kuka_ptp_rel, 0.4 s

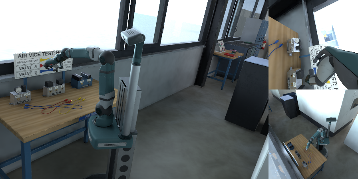R joints 47 -3 108 24 -37, 414 -398 293, -4 -49 -87, 94 -31 13, 16, tips 17 25 106, 17 68 108, 6 44 75. Torso joints 544. Base. Camera 319 1305 861, -30 -88 -36, -95 27 15

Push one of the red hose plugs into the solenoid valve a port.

PTP_REL {A1 2.60, A2 1.86, A3 2.90, A4 -4.20, A5 -1.27}
